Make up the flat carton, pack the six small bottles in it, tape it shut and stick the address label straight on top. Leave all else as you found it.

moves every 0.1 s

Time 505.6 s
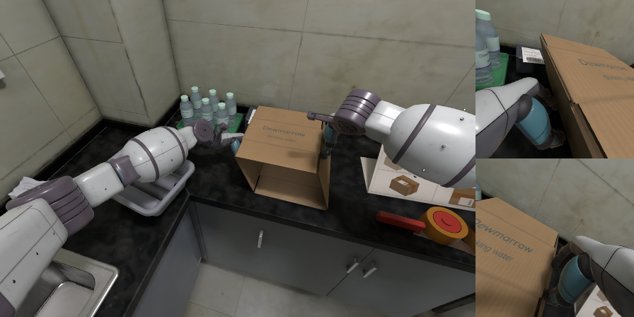C546 R573636397500600500538500592051t523522654i530593654m506593654e642576287 L512667412563566460463480409051t521478653i530407655m506407655e402607318 E506546

R472515508500500500500t500501500 L494499501498501494500i500500499
R479514505i500500501 L494501501499501497500
R486509503
Rt499500500 L499500500
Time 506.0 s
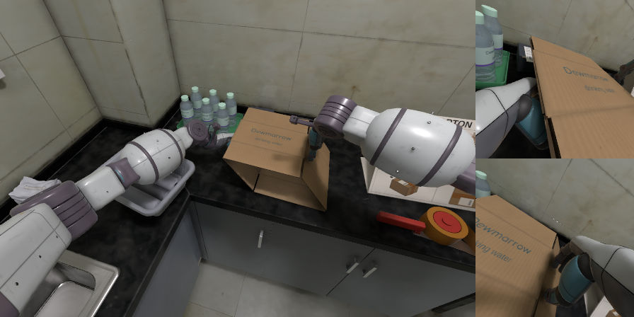C546 R564640399500600500539500592050t522523654i530594655m506593654e637580292 L511667412567561458461480410051t521478653i530407654m506407655e403609317 E506546

R499502500i500499500
hold
hold
Li501499501
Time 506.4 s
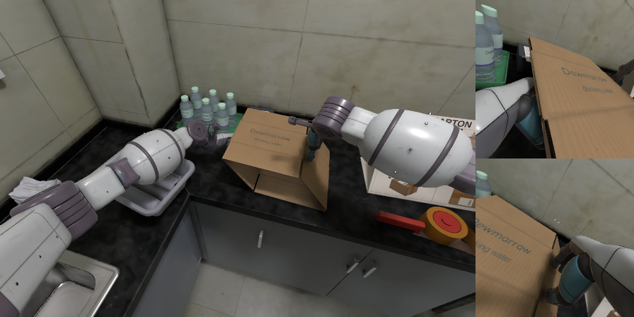C546 R564641399500600500539500592050t521523654i530594655m506593654e636580292 L510667412567561458461480410051t521478653i530407654m506407655e403609318 E506546

hold
hold
Ri500499499
hold
hold
Li500500499
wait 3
Ri501499501
hold
hold
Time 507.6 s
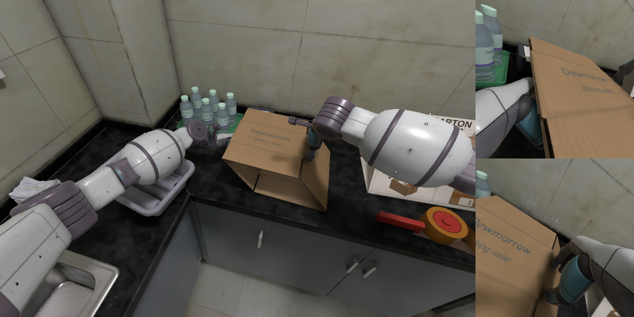C546 R564641399500600500539500592049t521523654i530593655m506593654e636580292 L510667412566561457461480410051t521478653i530406654m506407655e403609318 E506546

hold
Li500501501
R504497499t500497500i500502500m500503500 Lt500503500i500497501m500496500
R512492496t500493500i500507500m500506500 Lt500506500i501492501m500493500
R526484492t500490500i500512499m500509500 Lt500509500i501488500m500490500
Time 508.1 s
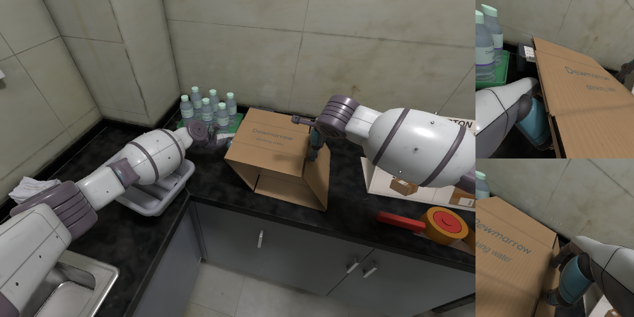C546 R566640399500600500539500592054t521521654i530595655m506596654e638579291 L510667412566561457461480410056t521480653i530404655m506404655e403609317 E506546

R540479488i500513499m500507500e525482476 L500499500i501489500
R549478486e530479469 L498496501i500492499
R554483485i500501500m500502500e530480465 L494492501i500500499e493493502
R553492484i500497500e527485464 L491485502501500500500i499503500
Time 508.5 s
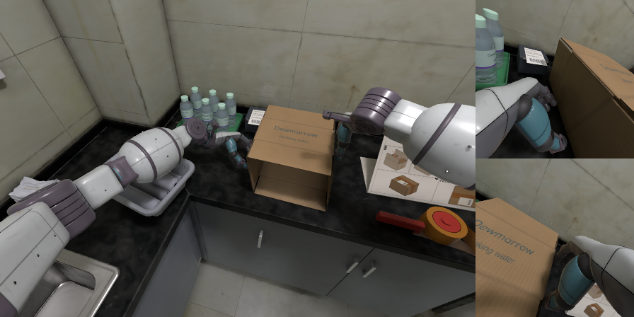C546 R583632394500600501538499592071t521513654i530607654m506603654e648572280 L509666413566561457461480410072t521487653i530393654m506397655e402608318 E506546

R551497486e524488465 L489476503502499501500
R541500488e517491472 L492473503505498502500
R528502491e511494481 L499478501510496504500i500501500
R516500495 L506484499514494505500
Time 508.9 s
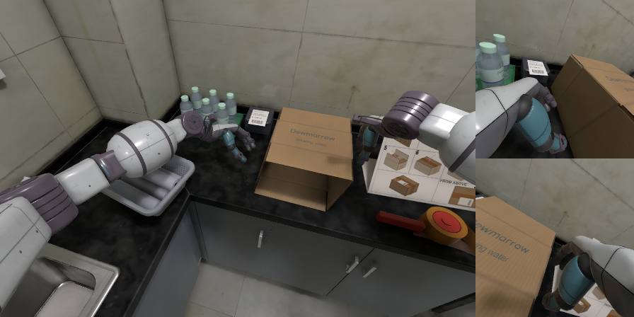C546 R601632389500600500538500592070t521513653i530604654m506603654e656568268 L507656414565568467465488407071t521487653i530396655m506397655e395603318 E506546

R510500498 L509487499517494506500
R508500499 L510489498518494506500
R508500498 L511489498518493506500
R508500498 L512491497518493506500
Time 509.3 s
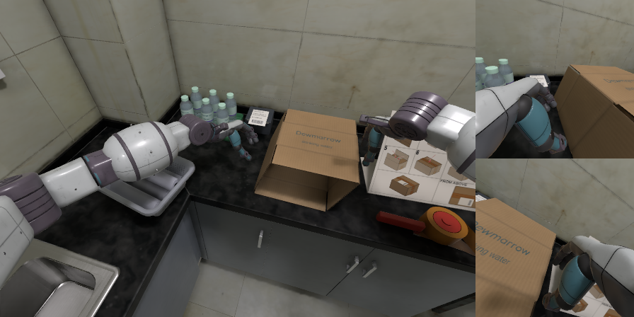C546 R604632388500600500538500592070t521513653i530604654m506603654e657567266 L511652414561579491474508404070t521487653i530397655m506397655e388600316 E506546

R508500497 L512491497518494506500
R508500498 L511490498518494506500
R508500498 L510491499518493507500
R507500498 L510492499518493507500
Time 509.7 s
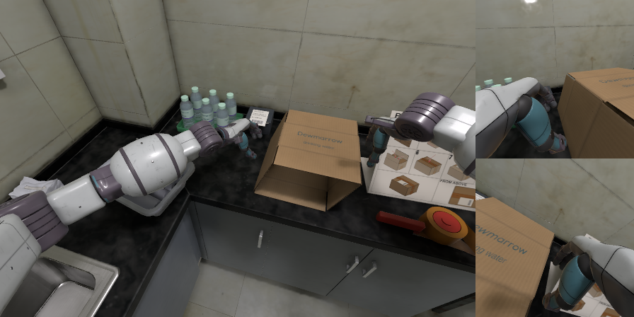C546 R607632387500600500538500592070t521513653i530604654m506603654e659567264 L515648415553583516481530407070t521487653i530397655m506397655e390609311 E506546

R507501498502500500500 L510492499517493506500
R506503498505499500500 L508494499514494505500
R504506498511498500500 L505497500509496503500
R501507498516497500500 L502499501505498502500
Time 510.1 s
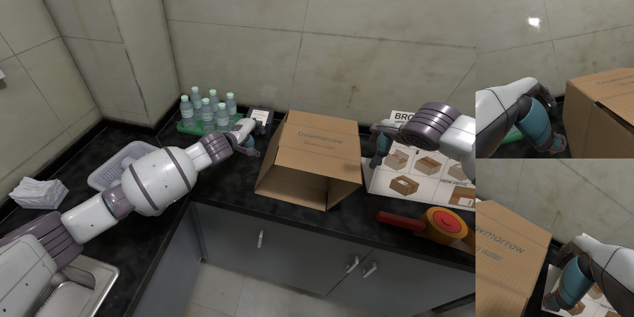C546 R609633387500599510537491593070t521513653i530604654m506603654e660567259 L518645415547582532484544412070t521487653i530397655m506397655e396620305 E506546

R499510498519497501500 L500501501
R498511499520496501500 L500501500
R498512499520496501500
R498511499520496501500
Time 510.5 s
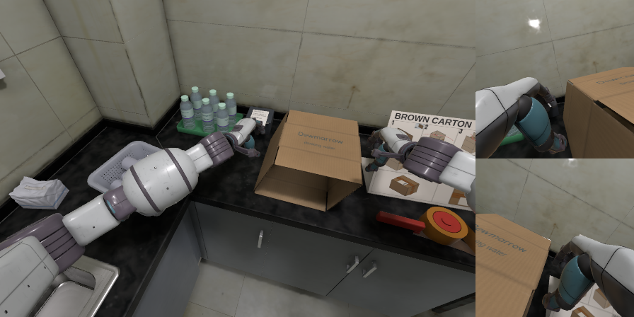C546 R609636387498595532533470589070t521513653i530603654m506603654e663570250 L518646415547582533484545412070t521487653i530397655m506397655e397621304 E506546

R498512499521496502500e502512481
R498512499521496501500
R498513499521496501500
R498513500521496501500
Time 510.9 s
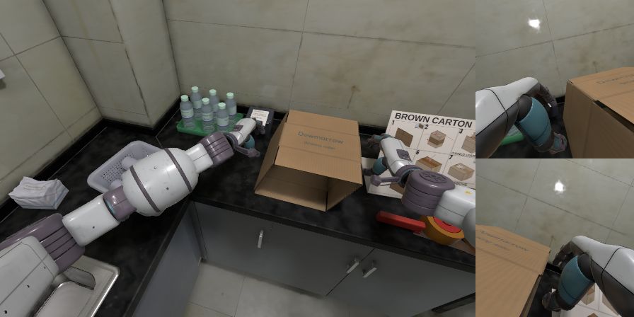C546 R608640388494580560529444578070t521513654i530603654m506603654e663576243 L518645415546582533484545412070t521487653i530397655m506397655e397621304 E506546

R499514500521496501500
R499514500520496501500
R499514500520496501500
R498512501519497501500
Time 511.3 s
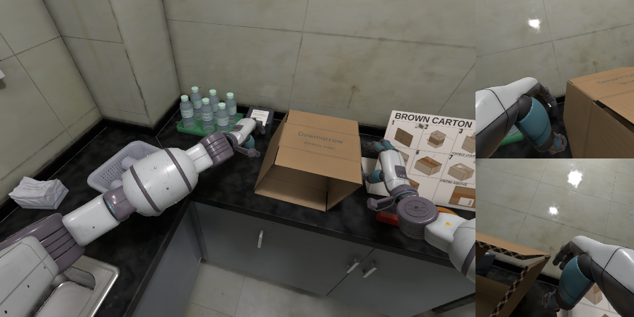C546 R607644389489561578526426562070t521513654i530603654m506603654e660588238 L518645415546582533484545412070t521487653i530397655m506397655e397621304 E506546

R498510501515497501500
R499507501510498501500
R500503500
hold
